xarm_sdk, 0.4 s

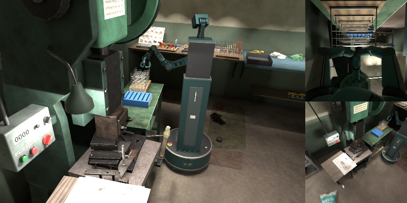R 194 513 999, -86 8 -50, -32 -84 44, 16, tips 0 -16 137, 14 8 137, -14 8 136. Base. Camera -1938 212 1754, 88 8 -47, 11 -99 3
arm.set_servo_cartesian([194.4, 512.5, 999.3, 138.8, 48.5, -54.4])
arm.set_gripper_position(92)
arm.move_thumb(0.0, -16.2, 136.6)
arm.move_index(14.3, 8.3, 136.9)
arm.move_middle(-14.1, 8.1, 136.4)
base.move(0.0, 0.0, 0.0)

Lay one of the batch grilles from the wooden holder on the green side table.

arm.set_servo_cartesian([188.1, 515.1, 993.1, 138.8, 48.6, -54.4])
arm.move_thumb(0.0, -16.3, 136.6)
arm.move_index(14.0, 8.7, 136.9)
arm.move_middle(-13.8, 8.5, 136.5)
